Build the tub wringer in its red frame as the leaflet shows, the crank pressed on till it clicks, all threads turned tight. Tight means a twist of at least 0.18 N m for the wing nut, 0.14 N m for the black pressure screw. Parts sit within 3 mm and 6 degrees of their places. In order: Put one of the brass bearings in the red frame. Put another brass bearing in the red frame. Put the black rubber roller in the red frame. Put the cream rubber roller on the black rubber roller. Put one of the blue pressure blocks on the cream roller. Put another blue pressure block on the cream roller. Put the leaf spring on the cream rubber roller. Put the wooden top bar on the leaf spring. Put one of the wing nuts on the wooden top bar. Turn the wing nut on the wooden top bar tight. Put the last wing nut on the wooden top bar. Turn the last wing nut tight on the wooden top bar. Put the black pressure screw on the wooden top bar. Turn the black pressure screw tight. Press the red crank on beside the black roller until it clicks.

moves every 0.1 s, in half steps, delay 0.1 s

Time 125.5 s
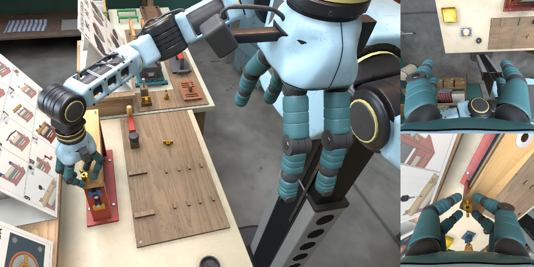C544 R441656372500600500570500572016t519484631i519516631m481515631r481484631e487593433 L526554311500600500477500597112t519566631i519434631m481434631r481566631e579537270

R502498504498532499500t500504500i500496500m500495500r500505500
R500498503500552500500t500504500i500496500m500495500
R502498501500586500500t500504500i500496500m500495500r500504500
R502498501502616501500t500499500i500496500m500500499r500505500
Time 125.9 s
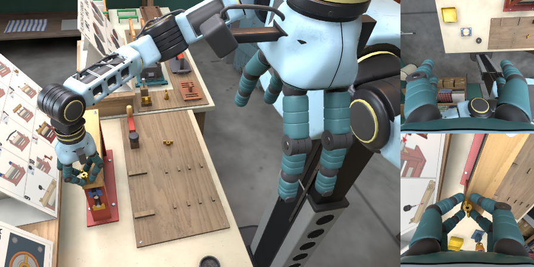C544 R441655372500600500588500547006t519489631i519511631m481511632r481489631e487593433 L526554311500600500477500597112t519566631i519434631m481434631r481566631e579537270

R502500501499634502500i500496500
R503500502500640500500i500496500m500501499r500505500
R502500504500642500500t499500500i500501500m500498499r500502500
R502498504500642500500t500506498i500495497m500491497r500505497e506506492
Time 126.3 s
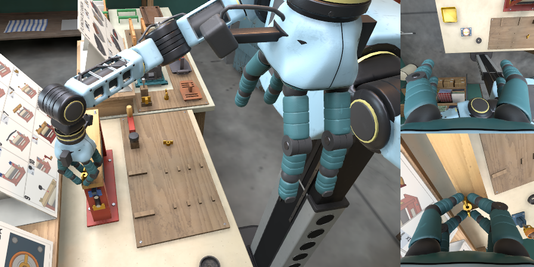C544 R441656372500600500594500467005t519486631i519508631m481514631r481494631e489596432 L526554311500600500477500597112t519566631i519434631m481434631r481566631e579537270

R502500504500644500500t500511496i500489494m500484494r500511494
R503498502500644500500t500513495i500484492m500481492r500515492
R503498502500642500500t500511495i500486493m500482492r500515492
R503498502500642500500
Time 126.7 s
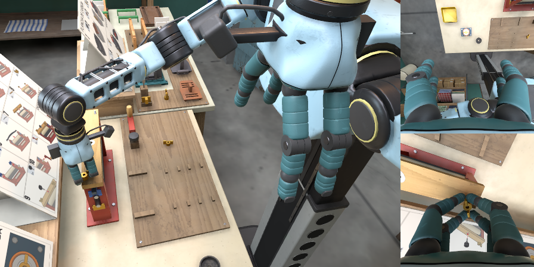C544 R441656372500600500546500411000t519490630i519506629m481511631r481495630e490597432 L526554311500600500477500597112t519566631i519434631m481434631r481566631e579536270

R503498502500642500500
R503498502500642500500
R502498501500642500500
R502498501500644500500
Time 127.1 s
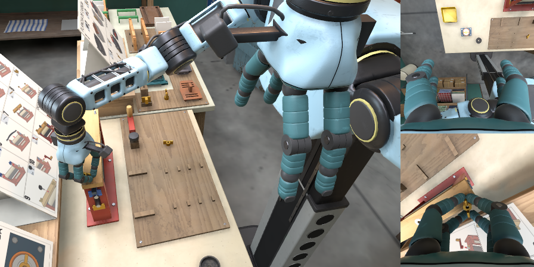C544 R441656372500600500462500407000t519490630i519505629m481511631r481495630e492600430 L526554311500600500477500597112t519566631i519434631m481434631r481566631e579536270

R502498501500644500500
R502498501500642500500
R502498501502642501500
R502498501500642503500e511508488
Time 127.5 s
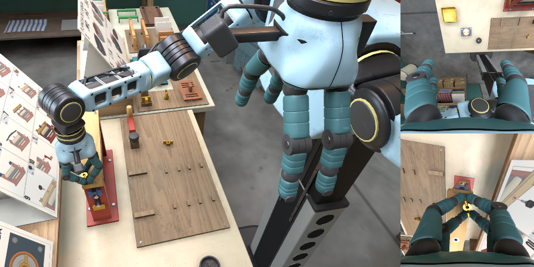C544 R441656373501600500405501469000t519489630i519505629m481510631r481495630e495602427 L526554311500600500477500597112t519566631i519434631m481434631r481566631e579536270

R502498501500644503500
R502498501499642502500
R500498500500642500500
R500498500500642500500
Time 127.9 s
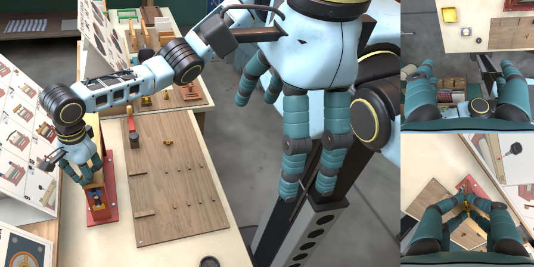C544 R441656373500600500415500553000t519489630i519505629m481511631r481495630e497603425 L526554311500600500477500597112t519566631i519434631m481434631r481566631e579536270

R500498500502644501500
R500498503500644503500
R500498503500642503500
R500498503502642501500
